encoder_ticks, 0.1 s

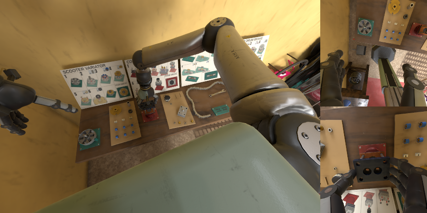R joints 97 24 -113 96 -69 7 78, 518 -109 157, -4 2 -100, 12 99 1, 73, tips 0 -48 145, 23 43 147, 0 43 147, -23 43 147. L joints 152 45 -131 126 -73 37 -109, 415 250 421, 0 0 -100, 0 -100 0, 126, tips 0 76 145, 23 -74 147, 0 -74 147, -23 -74 147. Torso joints 866. Base. Head -23 57. Camera 121 -26 739, 50 -21 -84, -39 -92 0
3148,2319,761,3138,1266,2124,2939,73,0,-48,145,23,43,147,0,43,147,-23,43,147,3782,2562,561,3486,1216,2473,812,126,0,76,145,23,-74,147,0,-74,147,-23,-74,147,866,0,0,2048,1788,2695

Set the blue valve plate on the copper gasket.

3145,2316,760,3134,1268,2121,2938,58,0,-33,144,23,34,147,0,34,146,-23,34,146,3782,2563,561,3486,1216,2473,812,126,0,76,145,23,-74,147,0,-74,147,-23,-74,147,866,0,0,2048,1788,2695
